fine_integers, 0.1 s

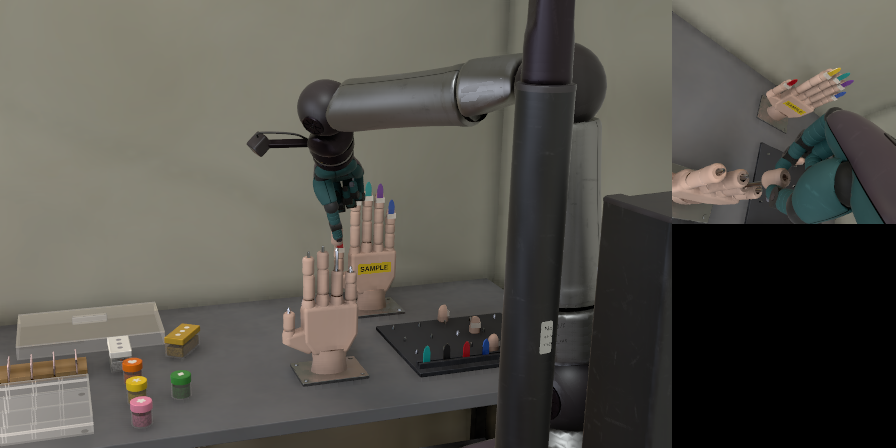R 507 95 237, -7 -17 -98, 92 -38 0, 4, tips 15 34 124, 15 61 125, 6 45 63, -10 42 56, -22 42 51. Camera -708 657 616, 88 -40 -27, -42 -91 1
50710,9501,23738,25187,16873,-2250,441,1493,3375,12436,1540,6140,12511,609,4493,6284,-967,4209,5627,-2188,4201,5083

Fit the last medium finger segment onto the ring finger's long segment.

50407,9594,22878,25093,16795,-2233,0,1585,4320,12157,1633,5317,12292,596,4496,6277,-982,4141,5674,-2132,4138,5093
